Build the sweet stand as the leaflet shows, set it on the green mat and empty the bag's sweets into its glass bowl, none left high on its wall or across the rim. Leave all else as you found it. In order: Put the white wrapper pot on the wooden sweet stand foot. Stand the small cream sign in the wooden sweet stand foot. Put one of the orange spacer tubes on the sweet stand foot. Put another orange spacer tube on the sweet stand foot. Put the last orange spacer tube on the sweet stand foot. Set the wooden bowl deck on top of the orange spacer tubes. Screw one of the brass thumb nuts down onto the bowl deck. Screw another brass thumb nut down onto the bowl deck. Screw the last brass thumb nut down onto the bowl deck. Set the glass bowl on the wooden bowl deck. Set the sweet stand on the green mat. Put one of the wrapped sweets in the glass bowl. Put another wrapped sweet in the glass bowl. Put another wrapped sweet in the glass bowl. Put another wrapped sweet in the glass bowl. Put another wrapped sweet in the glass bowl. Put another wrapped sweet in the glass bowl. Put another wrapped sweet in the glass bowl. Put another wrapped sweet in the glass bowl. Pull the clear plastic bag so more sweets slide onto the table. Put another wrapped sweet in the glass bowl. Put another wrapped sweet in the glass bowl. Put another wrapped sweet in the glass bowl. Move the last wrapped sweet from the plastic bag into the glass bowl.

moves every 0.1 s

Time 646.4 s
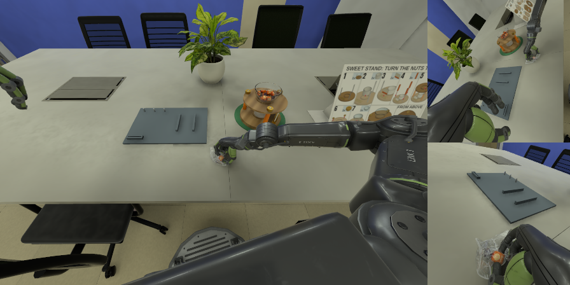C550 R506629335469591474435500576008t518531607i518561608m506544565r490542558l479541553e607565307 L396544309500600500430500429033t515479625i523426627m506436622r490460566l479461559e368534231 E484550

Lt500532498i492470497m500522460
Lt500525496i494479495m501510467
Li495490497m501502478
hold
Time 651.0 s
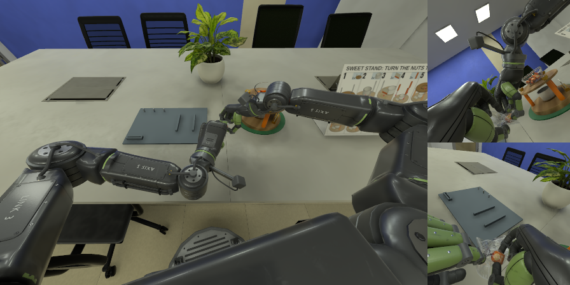C550 R509602352465591480450500586008t518531607i518561608m506544565r490542558l479541553e608556307 L505592339522564573481577439014t515474625i515432625m506456574r490460566l479461560e414573294 E484550

L502509510
L502508509e503501501
L501507507
L500504504
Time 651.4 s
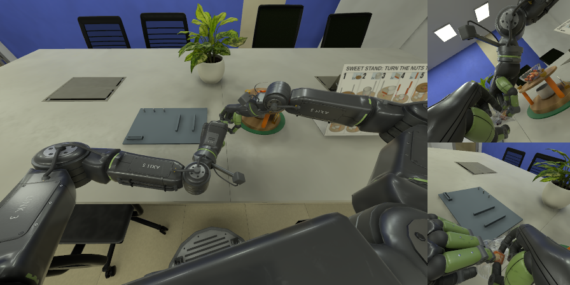C550 R509602352464591480450500586008t518531607i518561608m506544565r490542558l479541553e608556307 L506596343522564574481577439014t515474625i515432625m506456574r490460566l479461560e415574294 E484550

hold
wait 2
Lt500494500i500505500
hold
Li500505500
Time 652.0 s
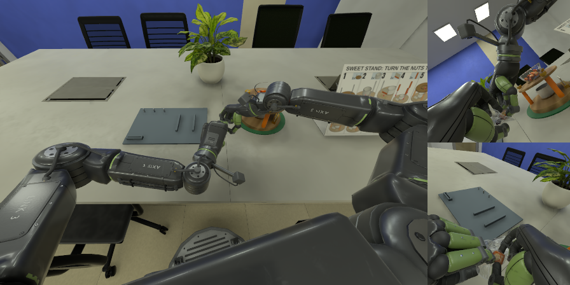C550 R509602352464591480450500586008t518531607i518561608m506544565r490542558l479541553e608556307 L506597343522564573481577439009t515470625i515436626m506456574r490460566l479461560e415574294 E484550

Lt500495500i501506500
Lt500495500i501505500
Lt500495500i501506500
Lt500495500i500506500
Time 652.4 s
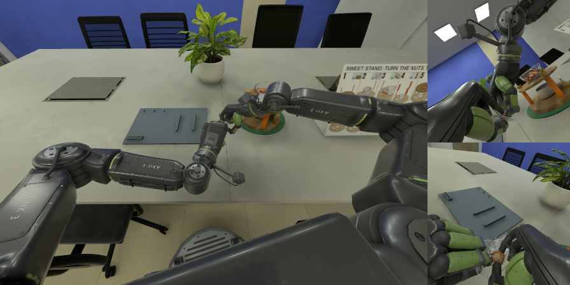C550 R509602352464591480450500586008t518531607i518561608m506544565r490542558l479541553e608556307 L506597343522564573481577439000t515464625i516442626m506456574r490460566l479461560e415574294 E484550

Lt500495500i500505500
Lt500495500i501506500
Lt500493500i501506499
Lt500493500i501506499
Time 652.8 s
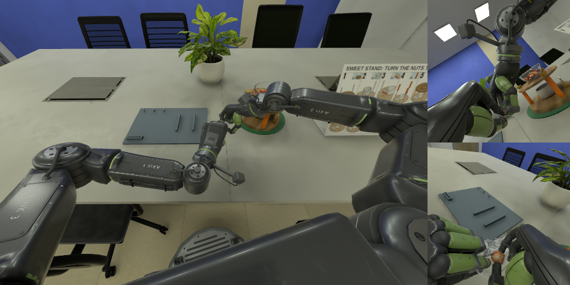C550 R509602352465591480450500586008t518531607i518561608m506544565r490542558l479541553e608556307 L506597343522564573481577439000t515460625i516446626m506456574r490460566l479461560e415574294 E484550

Li501507498
Lt500492497i501510497r500500499
Lt501483494i502516494m500500497r500500497l500500498
Lt502477491i504522491l501500497
